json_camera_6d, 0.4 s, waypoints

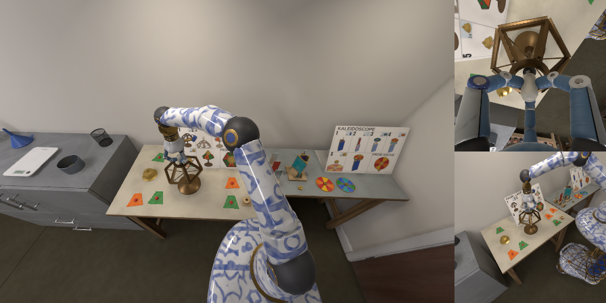R -233 40 744, -1 67 74, -17 73 -66, 20, tips 0 -20 132, 15 8 131, -15 8 131. Base. Camera 833, 0 -66 -75
{"arm": {"position": [-0.233, 0.040, 0.744], "rotation": [0.985, 0.138, -0.106, -0.174, 0.728, -0.663], "gripper": 0.020, "thumb": [0.000, -0.020, 0.132], "index": [0.015, 0.008, 0.131], "middle": [-0.015, 0.008, 0.131]}, "base": [0.000, 0.000, 0.000]}

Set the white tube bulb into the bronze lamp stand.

{"arm": {"position": [-0.233, 0.045, 0.749], "rotation": [0.985, 0.138, -0.106, -0.174, 0.729, -0.662], "gripper": 0.005, "thumb": [0.000, -0.014, 0.129], "index": [0.010, 0.004, 0.128], "middle": [-0.010, 0.005, 0.128]}, "base": [0.000, 0.000, 0.000]}
